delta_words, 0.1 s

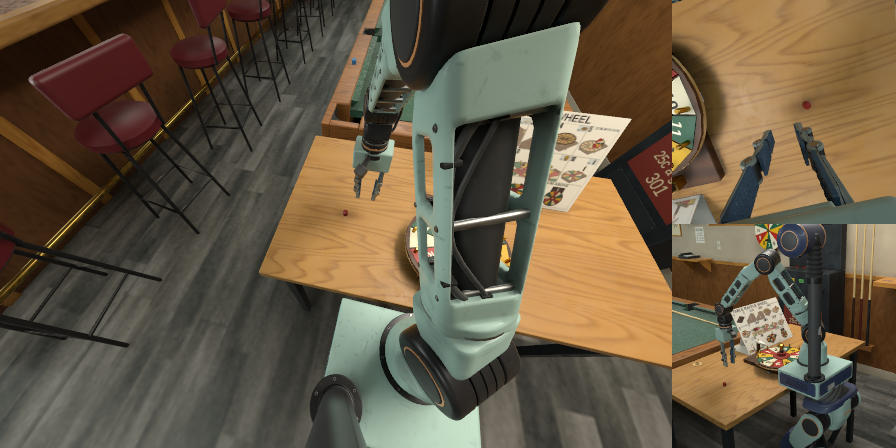R 95 549 447, 1 100 0, -98 1 20, 37. Base. Camera 660, 0 86 52, 100 0 0

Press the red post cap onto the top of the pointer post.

R left 42 down 22 near 3 tipaway 0 B500500500
